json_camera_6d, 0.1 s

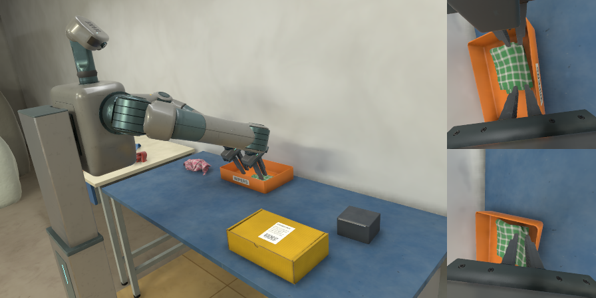R 196 132 1706, 36 73 58, -64 64 -41, 18. L 112 111 1801, 45 75 48, -63 65 -42, 18. Base. Camera 751, -11 -95 -31
{"right": {"position": [0.196, 0.132, 1.706], "rotation": [0.676, 0.223, -0.702, -0.643, 0.644, -0.414], "gripper": 0.018}, "left": {"position": [0.112, 0.111, 1.801], "rotation": [0.628, 0.114, -0.770, -0.634, 0.649, -0.421], "gripper": 0.018}, "base": [0.000, 0.000, 0.000]}

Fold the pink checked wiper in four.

{"right": {"position": [0.183, 0.099, 1.688], "rotation": [0.597, 0.267, -0.756, -0.741, 0.545, -0.393], "gripper": 0.023}, "left": {"position": [0.093, 0.079, 1.794], "rotation": [0.646, 0.114, -0.755, -0.657, 0.587, -0.473], "gripper": 0.022}, "base": [0.000, 0.000, 0.000]}
